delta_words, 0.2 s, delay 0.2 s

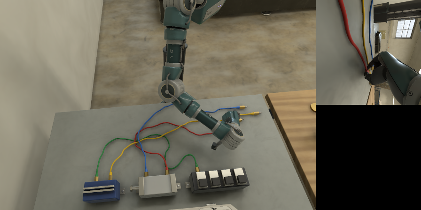R 354 898 454, 66 70 27, -36 -2 93, 0, tips 15 38 122, 16 61 125, 6 43 66, -10 40 58, -21 40 53. Base. Camera 910, -3 85 53, 100 4 0

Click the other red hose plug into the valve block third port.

R left 5 up 22 near 5 tipnear 1 cw 4 tipleft 1t501507499i502490497m500500498r499502498l500501498 B500500500
